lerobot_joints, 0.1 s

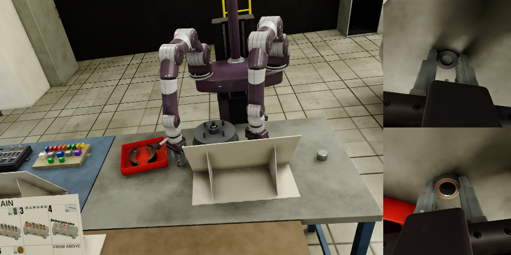R joints 18 44 37 82 0 16 -154, 429 -312 883, 1 0 -100, 70 71 1, 34. L joints -23 43 39 88 -2 10 -19, 388 51 873, 0 0 -100, -70 -72 -1, 30. Torso joints 828. Base. Camera 1498 -62 1773, -83 -13 -55, -6 99 -15
{"right_j1.pos": 18.4, "right_j2.pos": 43.9, "right_j3.pos": 36.9, "right_j4.pos": 82.3, "right_j5.pos": 0.4, "right_j6.pos": 16.0, "right_j7.pos": -154.4, "right_grip.pos": 36, "left_j1.pos": -22.9, "left_j2.pos": 42.8, "left_j3.pos": 38.7, "left_j4.pos": 88.1, "left_j5.pos": -1.8, "left_j6.pos": 10.2, "left_j7.pos": -19.3, "left_grip.pos": 32, "t1.pos": 827.8, "forward.pos": 0.0, "left.pos": 0.0, "turn_left.pos": 0.0}

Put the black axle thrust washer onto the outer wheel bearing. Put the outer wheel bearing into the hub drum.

{"right_j1.pos": 18.4, "right_j2.pos": 43.9, "right_j3.pos": 36.9, "right_j4.pos": 82.3, "right_j5.pos": 0.4, "right_j6.pos": 16.1, "right_j7.pos": -154.4, "right_grip.pos": 26, "left_j1.pos": -22.9, "left_j2.pos": 42.9, "left_j3.pos": 38.5, "left_j4.pos": 88.1, "left_j5.pos": -1.4, "left_j6.pos": 10.6, "left_j7.pos": -19.8, "left_grip.pos": 21, "t1.pos": 827.8, "forward.pos": 0.0, "left.pos": 0.1, "turn_left.pos": 0.0}
